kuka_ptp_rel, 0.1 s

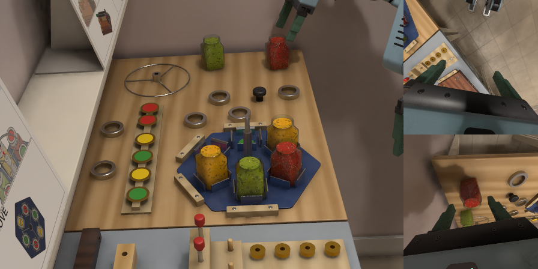R joints -43 24 103 107 88 -92 -22, 1 -701 104, 35 -21 -91, 50 86 0, 76. L joints 143 7 -85 88 -66 98 -96, 431 -32 252, 0 0 -100, 0 100 0, 110. Torso joints 390. Base. Camera 1119 285 805, -52 -64 -57, -74 66 -6

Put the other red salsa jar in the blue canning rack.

R: PTP_REL {A1 1.20, A2 0.20, A3 -2.43, A4 -0.24, A5 -1.63, A6 1.56, A7 -0.10}
